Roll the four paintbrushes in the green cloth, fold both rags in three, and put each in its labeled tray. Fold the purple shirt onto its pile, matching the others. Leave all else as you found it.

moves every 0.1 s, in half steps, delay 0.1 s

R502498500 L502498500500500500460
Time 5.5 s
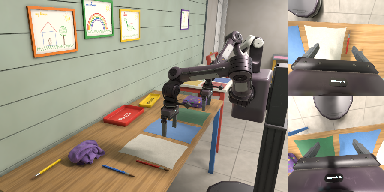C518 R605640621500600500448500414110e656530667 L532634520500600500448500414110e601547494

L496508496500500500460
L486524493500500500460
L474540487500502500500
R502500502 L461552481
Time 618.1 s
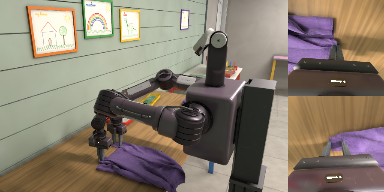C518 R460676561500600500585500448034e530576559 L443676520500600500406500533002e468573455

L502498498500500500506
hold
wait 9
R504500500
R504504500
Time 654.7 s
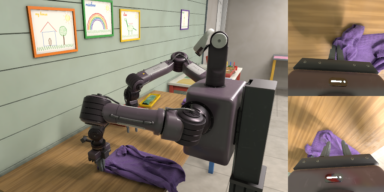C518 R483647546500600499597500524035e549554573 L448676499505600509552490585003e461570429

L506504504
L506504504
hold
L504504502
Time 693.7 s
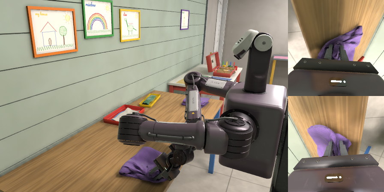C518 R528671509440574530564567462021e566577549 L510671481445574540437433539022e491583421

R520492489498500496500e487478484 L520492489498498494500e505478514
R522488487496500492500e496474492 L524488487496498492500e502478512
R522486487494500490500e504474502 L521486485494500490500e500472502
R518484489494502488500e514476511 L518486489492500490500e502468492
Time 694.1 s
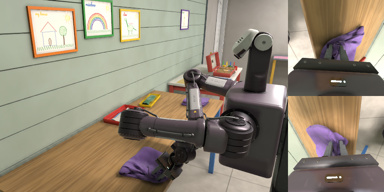C518 R531670507443577528567563460021e565573547 L513670479449577537433437540022e492580423

R512486492494502488500e521482519 L512486494492500488500e497468486
R510488494494500488500e523484523 L510486496494500488500e499466484
R510488496492500488500 L510486496494500488500e499470482
R508488496492500488500 L510488496492500488500
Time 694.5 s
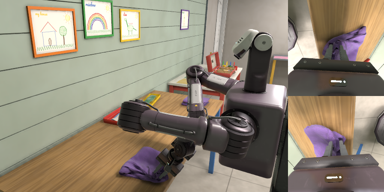C518 R534667506451584524572555457021e568569550 L515667478456583533428445543022e492572422

R506488496494500488500 L508488498492500488500
R504490498494500488500 L504490498494500488500
R500490498492500488500 L500490500494500488500
R500490500494500488500 L500490500494500488500
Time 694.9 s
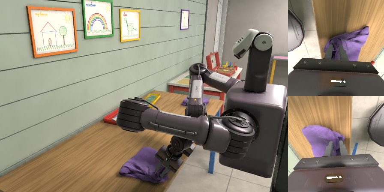C518 R534665505458589519576546454021e572566554 L516665477464589528424454546022e492569417

R500490502494500488500 L500490500494500488500
R500492500492500488500 L500492500492500488500
R500492500492500488500 L500492500492500488500
R500490500494500488500 L500490500494500488500
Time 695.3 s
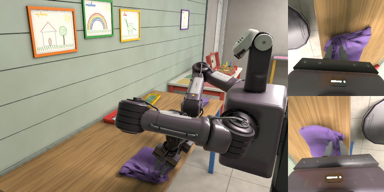C518 R534663505467593514580536452021e577565558 L516663478472593523420464548022e491568412

R500490500494500488500 L500490500494500488500
R500490500494500488500 L500490500494500488500
R500490500494500490500 L500490502494500490500
R500492502494500490500 L500490502494500490500
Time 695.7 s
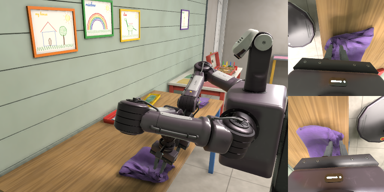C518 R534661506475596509583526450021e579564559 L516661478481596518417474550022e491567409

R500492500494500490500 L502492500494500490500
R500492500494500492500 L500494500496500492500
R500494500 L500494500496500494500
R502498500498500498500
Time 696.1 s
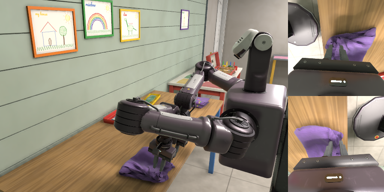C518 R533660506482598505584518449021e581564561 L515660478487598514416482551022e491566408

hold
L502500498
R502498498
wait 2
R496498502500500500492 L494498498502506500512e499496486
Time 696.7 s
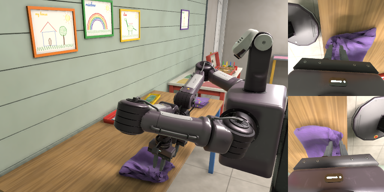C518 R533659506482598504584517449021e582564561 L515659478488598513416483551022e491566408

R492496504 L486496497504514498500e501496474
R486496505498500500500 L478494497506520498500
R484494507 L474492495508524496500
R482494507496500498500e502494500 L472494495508524496500
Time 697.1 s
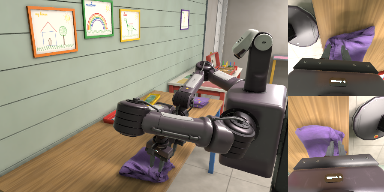C518 R531659507482598503584517449013e582564561 L512659478490598517421482558034e491566403

R482494507 L472494495506524496500
R482494507496500500500 L472492495506526498500
R484494509 L472492495508526498500
R484494509498500500500 L474494495508526496500
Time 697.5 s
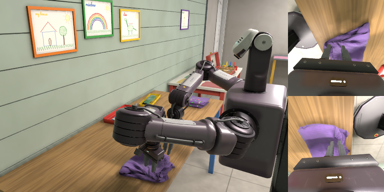C518 R527658508483599501585515449013e582563561 L505658477497597523433481571034e492567392

R484494507496500498500 L474494495506524496500
R482494507 L474494495506524496500
R482494509496500500500 L472492495508524496500
R484494509 L472492495508526496500
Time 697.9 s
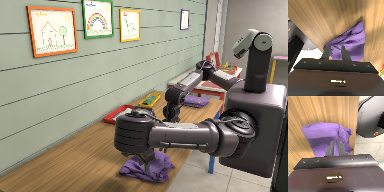C518 R523657510484599498585513448013e582564561 L499657475505596528447479582034e494568385

R484494509498500500500 L474494495506526498500
R482494507496500500500 L474494495506524498500
R482496507 L474494495508524496500
R482498507496500500500 L474496497508524498500e500496500
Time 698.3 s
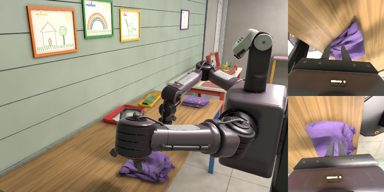C518 R519656512484599496585511448013e582564561 L493655474514594531463476590034e495569382

R482498507 L476500499510524500500e500494502
R484498509498500498500 L478504503512522504500e500502498
R484498507496500498500 L478508505516520505500
R482498507496500500500 L480510505516518505500
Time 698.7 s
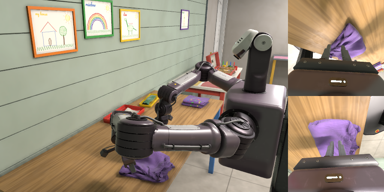C518 R514656513485599494585509448013e581565560 L487656474520591535480469593034e495569381

R482500507496500500500 L478510505516518505500
R482502507496500498500 L480512507516520505500
R482504505496500498500 L480512507516520505500
R482506505 L480510507516518505500
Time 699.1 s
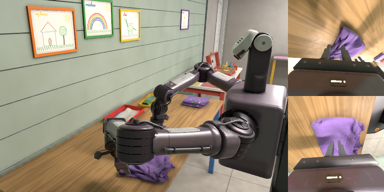C518 R510656515486599490585507448013e579566560 L482658475522587543495457590034e495572379

R484506505496500500500e488498490 L480510507518518505500
R484506505e488504492 L480510507518520505500
R484504505496498500500e486508491 L480510505516520505500
R484506505 L482512505516520505500
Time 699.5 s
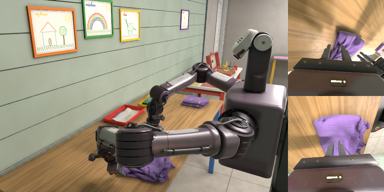C518 R505657516487598488585505448013e577566558 L477661477526582551510445583034e495574379

R482506507496500498500 L482512507516520505500
R484506505 L480510507516518505500
R484506503496500500500 L480508505516518505500
R486506503496500500500 L484510505516518505500
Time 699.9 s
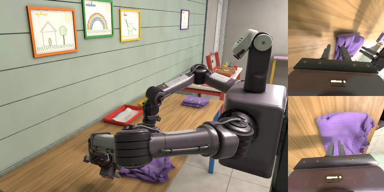C518 R501659517489598485586502448013e574568556 L472664478531577556524436573034e494576382

R488504504 L486508505514516505500
R490502504498500500500 L490506502510512504500
R494502502 L492504502508508504500
R498502502 L496500502504504502500
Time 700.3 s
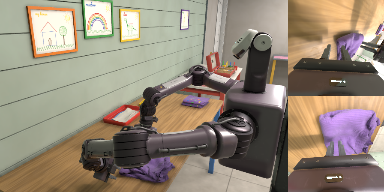C518 R498660517489598483586501448013e572569555 L468666479536572560535430563034e493578385

hold
hold
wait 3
L504498502
hold
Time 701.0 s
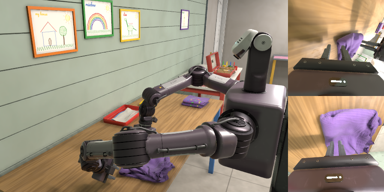C518 R497661517489598483586501448013e572569554 L467666479536571561536429561034e492579386

hold
hold
R502506500500500498500 L504504506
R502516502 L509510514
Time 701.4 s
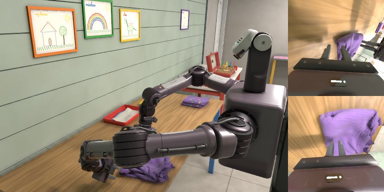C518 R497661517489598483586501448013e572569554 L467666479536571561536429561034e492579386

R500526502 L513514520
R500530502502500500500 L515516523
R500532502 L517514525
R500532502502500500500 L519510527
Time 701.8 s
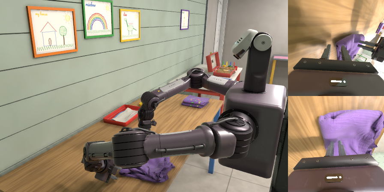C518 R496667518490598483586500448013e570572553 L470670484537571560536429561034e492581389

R500530502 L517504527
R500526502502500500500 L517502523
R500520502502500500500 L515500517
R502514502 L513498514
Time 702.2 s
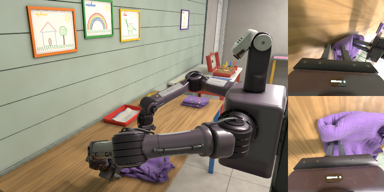C518 R496674518491598485586500448013e568576552 L473672489536571560536429561034e491583392

R502508502
hold
hold
hold
L502500502500500500466
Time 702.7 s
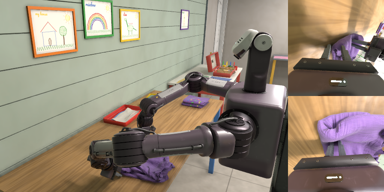C518 R496675518490598485586500448013e568577551 L474671490536571561536429561034e491583392

hold
hold
hold
hold
